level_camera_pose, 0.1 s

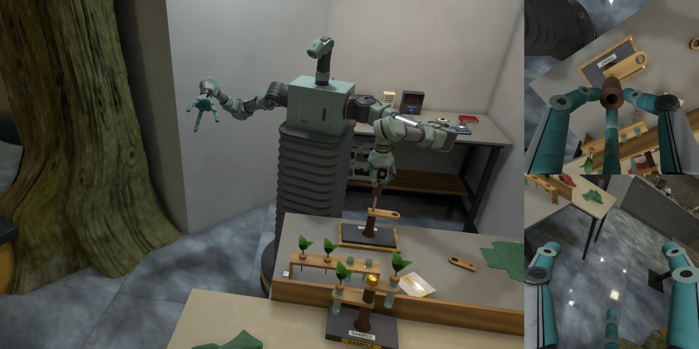R -284 704 1723, -7 45 -89, -99 6 11, 142, tips 0 -82 147, 71 41 147, -71 41 147. L 465 767 1271, 8 99 9, 98 -6 -17, 26, tips 0 25 146, 21 -11 146, -13 -7 146. Base. Camera 1058, 1 50 86, 100 -2 0
R429676681493545411401506511142t500500500i500500500m500500500 L616692568508599509598494483026t500500500i500500500m500500500 B500500500

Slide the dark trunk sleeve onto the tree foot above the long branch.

L616694568508599509598494483011t501486494i488512493m506505497
